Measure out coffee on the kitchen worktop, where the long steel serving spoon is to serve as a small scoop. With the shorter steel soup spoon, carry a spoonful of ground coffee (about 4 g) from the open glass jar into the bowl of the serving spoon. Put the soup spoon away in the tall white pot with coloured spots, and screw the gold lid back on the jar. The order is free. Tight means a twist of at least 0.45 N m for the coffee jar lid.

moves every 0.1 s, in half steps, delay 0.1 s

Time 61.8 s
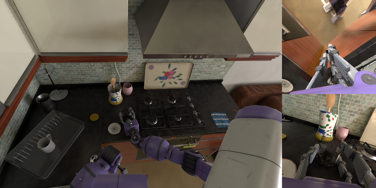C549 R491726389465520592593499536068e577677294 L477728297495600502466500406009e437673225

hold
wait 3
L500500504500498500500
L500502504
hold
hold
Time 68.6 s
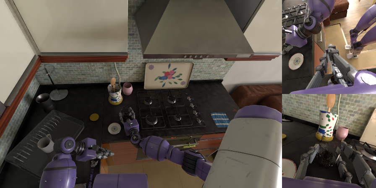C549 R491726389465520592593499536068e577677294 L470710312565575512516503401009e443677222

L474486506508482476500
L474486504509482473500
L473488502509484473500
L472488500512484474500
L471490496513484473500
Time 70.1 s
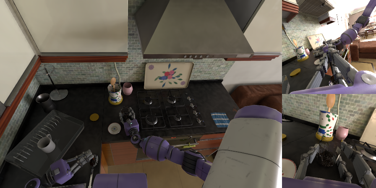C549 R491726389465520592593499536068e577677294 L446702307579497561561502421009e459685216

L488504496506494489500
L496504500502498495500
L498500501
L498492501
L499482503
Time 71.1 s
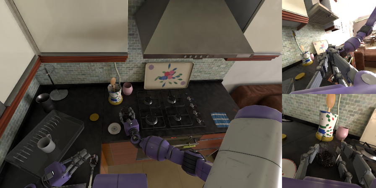C549 R491726389465520592593499536068e577677294 L443692305575487565565500424009e462686214

L499476503
L499490503
hold
hold
hold
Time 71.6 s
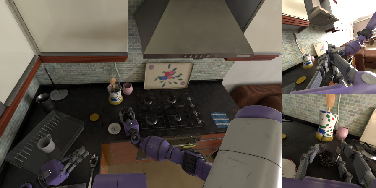C549 R491726389465520592593499536068e577677294 L443685305575486565565500424009e461685212

hold
hold
hold
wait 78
L500500511500498500500
L503496525500496500500
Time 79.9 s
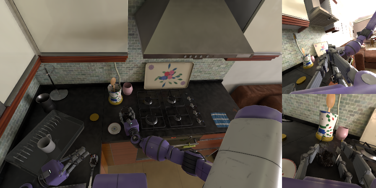C549 R491726389465520592593499536068e577677294 L443685305575486565565500424009e462685212

L507490547498494501500
L510486565496492501500
L512482581496488501500
L514480593496486501500
L516478599494486502500e510514548
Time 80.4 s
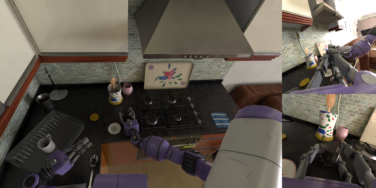C549 R491726389465520592593499536068e577677294 L445682319571488570570499429009e462687218

L514478599495486504500
L514478599497484503500
L513478600496484501500
L514478599494484502500
L514478599495486504500
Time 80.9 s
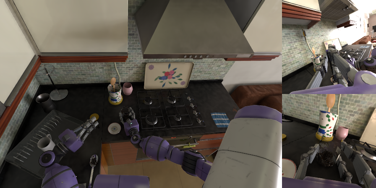C549 R491726389465520592593499536068e577677294 L449676346561492579579499439009e464690232

L514478599496486501500
L513480600496484501500e508500565
L513480600494484502500e509498567
L515480601494484502500
L514480599495484504500
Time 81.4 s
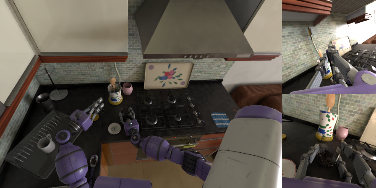C549 R491726389465520592593499536068e577677294 L454669373551497586586499449009e464689249

L513480600495486504500
L513480600496486501500
L514480598496484501500
L512482587494486502500
L508486572496488501500
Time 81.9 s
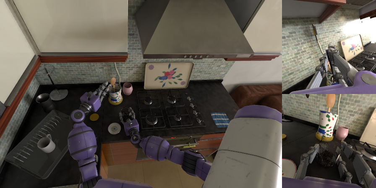C549 R491726389465520592593499536068e577677294 L458663400539501592592499461009e466685268

L504492550496492501500
L503498531
L499500515498498501500
L500502506500498500500
hold
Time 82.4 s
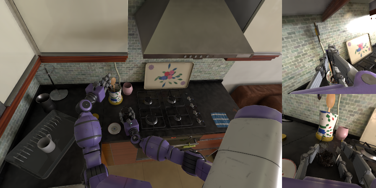C549 R491726389465520592593499536068e577677294 L459660412533504594594500467009e467682278

hold
hold
hold
L498504501
hold
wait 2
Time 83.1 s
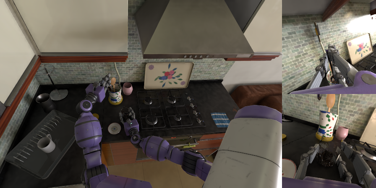C549 R491726389465520592593499536068e577677294 L459661411533503594594500467009e467682277

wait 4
L504508509502500499500
L511514517504500499500
L519520527506500498500
L521526533508498499500
L518538525510498498500
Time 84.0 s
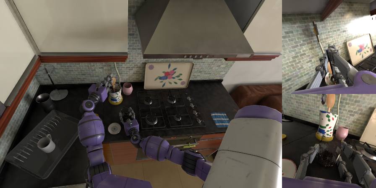C549 R491726389465520592593499536068e577677294 L463664415533500594594500467009e470682279

L509548514509500496500
L501556504507500497500
L498558501507500497500
L499556498507500497500
L497552499507498497500
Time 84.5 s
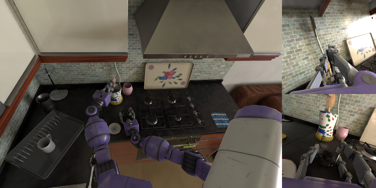C549 R491726389465520592593499536068e577677294 L464677418533491594594500467009e478683282

L497548499507498497500
L497544499506500498500
L498534501506500498500
L498528501504500499520
L500516500502500499500
